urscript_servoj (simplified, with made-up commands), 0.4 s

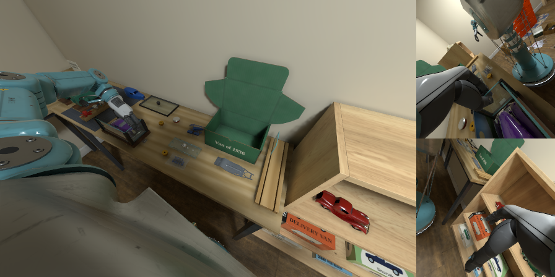R joints -43 27 60 127 89 -83 -59, 200 -440 861, 0 1 -100, 77 64 1, 96, tips 15 -12 123, 21 106 124, 4 106 125. L joints 72 87 -90 57 143 -93 -127, 311 571 887, 3 -16 -99, -6 99 -16, 0, tips 15 -41 123, 20 -54 125, 5 -54 125. Torso joints 284. Base. Head 35 50. Camera 141 44 1334, 53 37 -77, 57 -82 0
right: servoj([-0.7537, 0.4712, 1.0452, 2.2146, 1.5559, -1.4474, -1.0258])
right: rq_move(0)
right: set_thumb([0.015, -0.012, 0.123])
right: set_index([0.021, 0.106, 0.124])
right: set_middle([0.004, 0.106, 0.125])
left: servoj([1.2545, 1.5208, -1.5638, 0.9912, 2.5018, -1.6254, -2.2173])
left: rq_move(255)
left: set_thumb([0.015, -0.041, 0.123])
left: set_index([0.020, -0.054, 0.125])
left: set_middle([0.005, -0.054, 0.125])
set_torso([0.284])
set_base([0.000, 0.000, 0.0000])
set_head([0.6108, 0.8738])

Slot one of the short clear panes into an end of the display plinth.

left: servoj([1.2434, 1.5143, -1.5689, 0.9828, 2.5081, -1.6168, -2.2299])
left: set_thumb([0.014, -0.041, 0.123])
left: set_index([0.021, -0.053, 0.124])
left: set_middle([0.004, -0.052, 0.125])
set_head([0.6090, 0.8734])
